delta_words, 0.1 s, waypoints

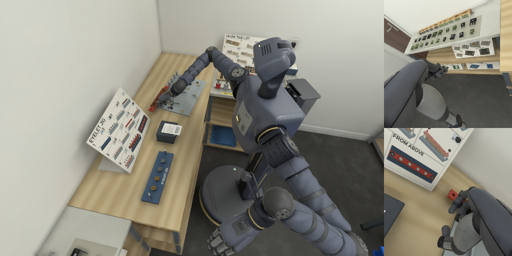R -152 887 933, 2 100 0, -96 2 29, 14, tips 17 26 107, 17 68 108, 7 43 74, -10 40 66, -21 39 59. L 125 674 142, 0 100 0, 91 0 42, 96, tips 15 12 123, 21 -106 124, 4 -106 125, -13 -107 122, -28 -104 102. Base. Camera 990, 2 76 65, 100 -2 0

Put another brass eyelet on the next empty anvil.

R left 1 away 36 cw 1 open 1t501499501i501500500m500500500r500500500l500500499 L right 0 B500500500
